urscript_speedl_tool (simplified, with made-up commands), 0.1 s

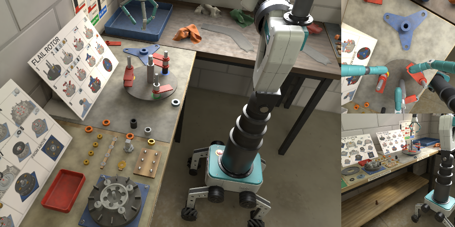R -99 599 1068, -2 100 0, 96 2 -27, 49, tips 0 -31 168, 27 15 168, -27 15 167. Base. Camera 1624, 4 73 68, 100 -5 0

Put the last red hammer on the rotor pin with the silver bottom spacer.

speedl(in_tool([0.000, 0.000, 0.000, 0.00, 0.00, 0.00]), a=5)
rq_move(184)
set_thumb([0.000, 0.000, 0.000])
set_index([0.000, 0.000, 0.000])
set_middle([0.000, 0.000, 0.000])
set_base([0.025, -0.179, 0.31])
